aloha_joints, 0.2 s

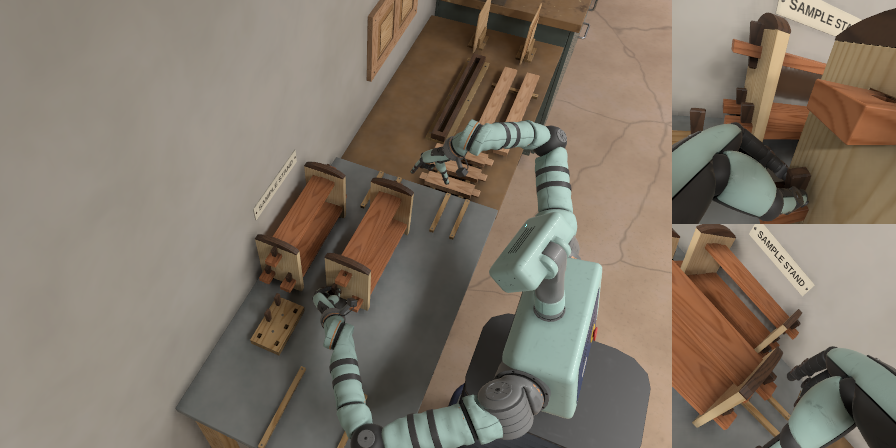R joints 78 95 -26 119 124 -109 83, 476 -307 1092, 0 0 -100, 100 0 0, 60, tips 12 -10 103, 13 89 104, 5 36 62. L joints 72 53 -62 96 67 -25 94, 620 23 887, -3 -87 -50, -100 2 2, 1, tips 14 -29 105, 13 -49 106, 6 -37 55. Torso joints 156. Base. Camera 204 806 2363, 27 -54 -80, -91 -42 -3
[1.262, 0.926, -1.074, 1.674, 1.174, -0.442, 1.644, 0.02, 0.014, -0.029, 0.105, 0.013, -0.049, 0.106, 0.006, -0.037, 0.055, 1.367, 1.665, -0.460, 2.083, 2.171, -1.894, 1.443, 0.75, 0.012, -0.010, 0.103, 0.013, 0.089, 0.104, 0.005, 0.036, 0.062, 0.156, 0.000, 0.000, 0.000]

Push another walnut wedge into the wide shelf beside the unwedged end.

[1.262, 0.925, -1.073, 1.675, 1.171, -0.444, 1.646, 0.05, 0.013, -0.027, 0.105, 0.013, -0.052, 0.106, 0.005, -0.037, 0.055, 1.367, 1.665, -0.459, 2.083, 2.172, -1.894, 1.443, 0.75, 0.013, -0.010, 0.104, 0.012, 0.089, 0.104, 0.005, 0.036, 0.063, 0.156, 0.000, 0.000, 0.000]
